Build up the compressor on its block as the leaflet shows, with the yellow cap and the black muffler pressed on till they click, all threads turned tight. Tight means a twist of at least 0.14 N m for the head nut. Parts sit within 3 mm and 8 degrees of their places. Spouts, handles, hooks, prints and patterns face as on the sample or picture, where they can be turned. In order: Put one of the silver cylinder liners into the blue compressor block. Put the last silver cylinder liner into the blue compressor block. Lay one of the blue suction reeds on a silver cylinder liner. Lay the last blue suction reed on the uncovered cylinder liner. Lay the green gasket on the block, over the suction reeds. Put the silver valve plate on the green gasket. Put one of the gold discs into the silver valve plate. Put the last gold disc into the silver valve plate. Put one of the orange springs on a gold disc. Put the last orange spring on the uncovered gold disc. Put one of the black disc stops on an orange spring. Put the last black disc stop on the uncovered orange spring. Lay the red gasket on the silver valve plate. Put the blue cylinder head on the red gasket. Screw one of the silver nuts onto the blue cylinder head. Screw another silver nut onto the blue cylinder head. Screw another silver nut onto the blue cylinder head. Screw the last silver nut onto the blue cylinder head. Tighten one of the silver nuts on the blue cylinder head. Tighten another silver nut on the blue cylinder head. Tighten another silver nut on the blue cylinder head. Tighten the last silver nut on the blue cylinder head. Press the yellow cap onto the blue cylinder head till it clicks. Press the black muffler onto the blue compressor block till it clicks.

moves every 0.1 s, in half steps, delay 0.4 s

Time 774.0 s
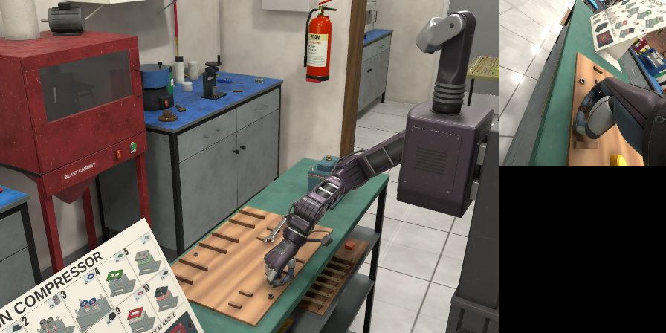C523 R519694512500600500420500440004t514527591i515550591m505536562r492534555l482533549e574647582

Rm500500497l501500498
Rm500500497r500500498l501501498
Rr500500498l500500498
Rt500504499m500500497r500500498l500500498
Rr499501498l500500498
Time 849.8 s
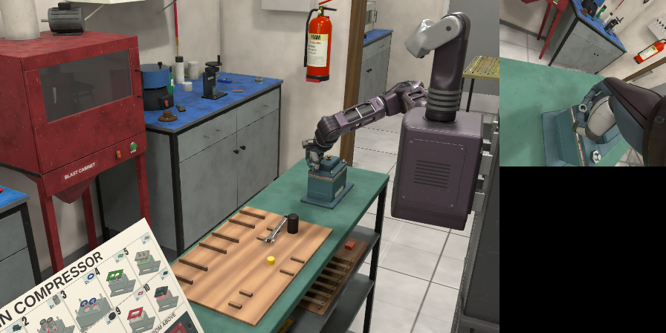C523 R552666633503600500473501596007t514525590i515553592m505537554r492535549l482534544e621599618

R483502517501502492500i500499500
R473502510501500492500i500502500m500500502r500500501l500500501
R470500498m500499504r500500502l500499502
R475498488t501501500m500499504
R483498481502500500500l500499502
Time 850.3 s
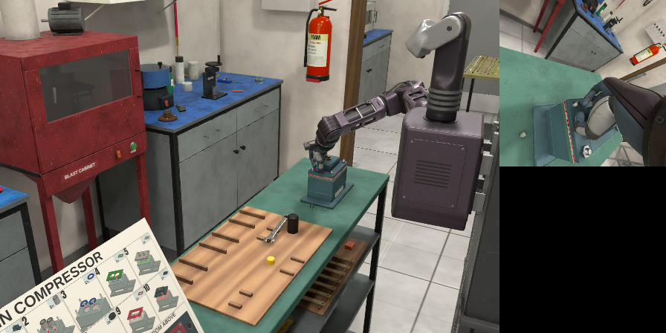C523 R555667636511599502474501597005t514526590i515550591m505537554r492535549l482534544e619599618

R501500480t501501499m500500502r500500502
R517498479i499501501m500500502r500499503
R527498486500500498500m500500503l501500501
R530498496r500499502l501500501
R523500508r500500502l500500501e518494501
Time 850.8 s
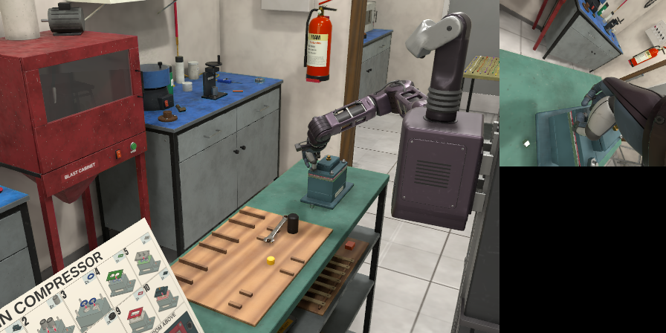C523 R550667635514599503474501596006t514526591i515552591m505536558r492535551l482533546e614599618

R515500515i501497499l500500501
R503502520500502498500t500500501m500501502l500500502
R489504519i500499499
R475504510500500498500m500501503
R468502498
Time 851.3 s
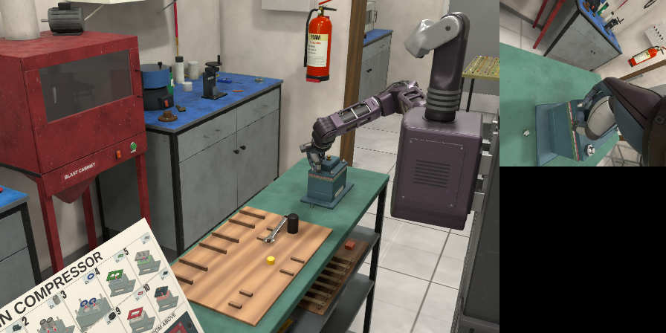C523 R554666634516599503473501596006t515526590i514554592m505536560r492534555l482533548e618598618

R473498486m500500501
R485498481502500500500t502503498
R503500478502500498500m500500499
R519500481
R527498488
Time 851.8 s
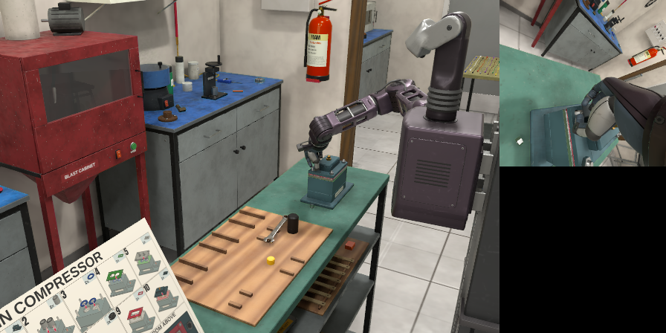C523 R551667636517599503474501596008t514524592i515553591m505537563r492534555l482533550e613598618

R530498498t500499500
R522500506i500499500
R515500515i500498500m500500501
R505502520
R491502521t500500501
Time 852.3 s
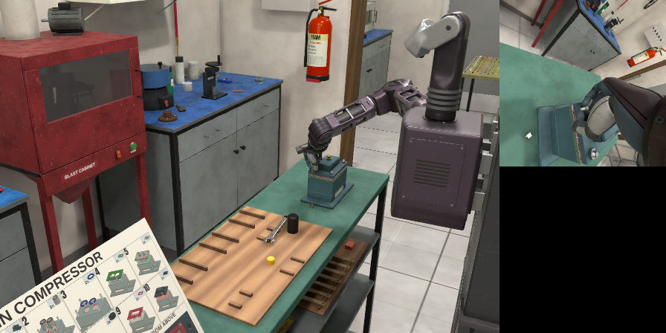C523 R553667633518598504474501597007t515526590i514555592m505537562r492534555l482533550e615598618

R477504512
R468504500m499500503
R473500486m500500501
R483498479
R503500478t500502499m500500499
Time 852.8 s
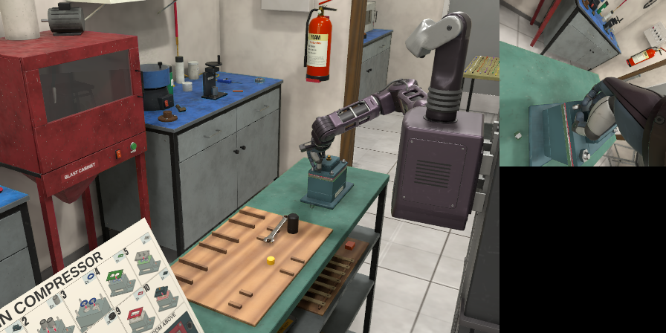C523 R554667637518598504474501597007t515525590i515553592m505537562r492534555l482533550e615598618

R519498481
R527498488
R530498498
R522500506
R515498515
